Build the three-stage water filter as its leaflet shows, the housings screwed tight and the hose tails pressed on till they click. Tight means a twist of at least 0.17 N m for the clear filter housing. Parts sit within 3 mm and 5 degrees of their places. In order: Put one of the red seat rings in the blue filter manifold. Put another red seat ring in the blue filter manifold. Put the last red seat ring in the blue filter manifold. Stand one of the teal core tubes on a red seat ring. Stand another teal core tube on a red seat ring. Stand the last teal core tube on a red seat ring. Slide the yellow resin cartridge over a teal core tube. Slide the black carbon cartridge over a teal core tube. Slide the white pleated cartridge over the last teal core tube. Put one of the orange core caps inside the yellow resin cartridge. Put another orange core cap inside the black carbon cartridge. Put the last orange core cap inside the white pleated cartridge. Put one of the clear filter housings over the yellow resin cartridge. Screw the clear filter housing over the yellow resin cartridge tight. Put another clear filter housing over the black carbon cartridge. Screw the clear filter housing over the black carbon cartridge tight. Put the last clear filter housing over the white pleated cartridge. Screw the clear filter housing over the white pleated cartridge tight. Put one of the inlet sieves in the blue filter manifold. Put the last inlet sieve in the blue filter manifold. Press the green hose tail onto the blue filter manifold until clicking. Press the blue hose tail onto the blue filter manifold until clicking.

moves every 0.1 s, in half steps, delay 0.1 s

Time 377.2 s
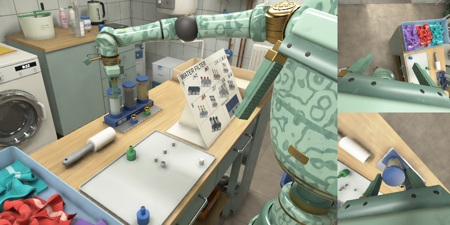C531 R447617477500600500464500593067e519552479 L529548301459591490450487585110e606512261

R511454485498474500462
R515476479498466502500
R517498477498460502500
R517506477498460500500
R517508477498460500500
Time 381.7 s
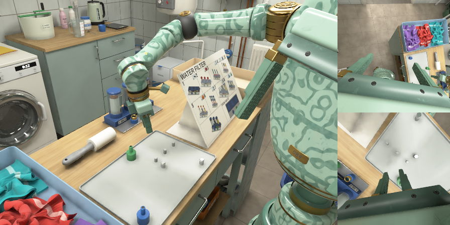C531 R486628425518598508542500409029e517551476 L529548301459591490450487585110e606511261

R517508479502460498500
R517506479500460498500
R515506481500460498500
R515506479502460498500
R515506479502462498500
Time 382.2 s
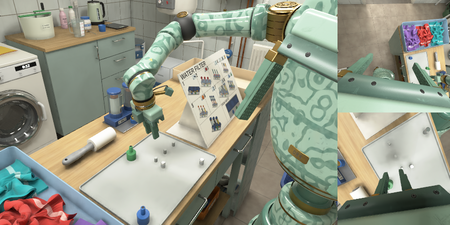C531 R490630420515598514569500428029e515551470 L529548301459591490450487585110e606511261

R515506479502462498500
R515508479502460498500
R515508479502460498500
R515506479502460498500
R515506479502460498500
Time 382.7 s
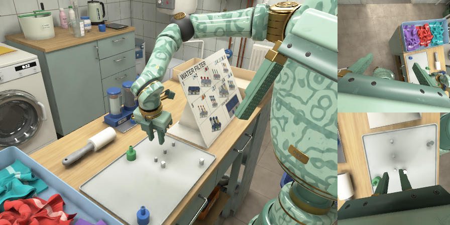C531 R494632415511597521590500457029e512551464 L529548301459591490450487585110e606511261

R513506479502460500500
R515510479502462500500
R515516479502462500500
R511522483502468500500
R507528488500480500500
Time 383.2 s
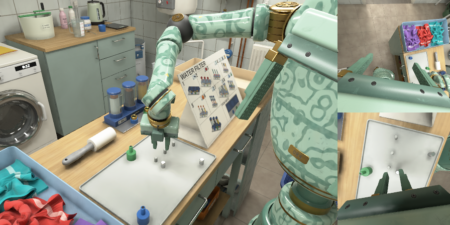C531 R498635409502597526600500491029e511552458 L529548301459591490450487585110e606511261

R504526494500490500500
hold
hold
hold
hold
hold
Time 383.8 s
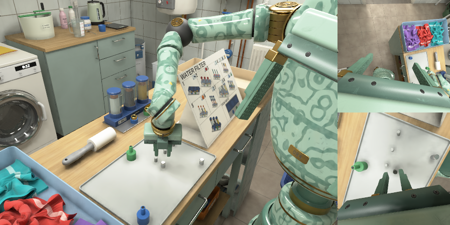C531 R498639408501597526600500497029e510553456 L529548301459591490450487585110e606511261

R502510500
R502522498
R504536496
R504542496
R502536498
R500522500
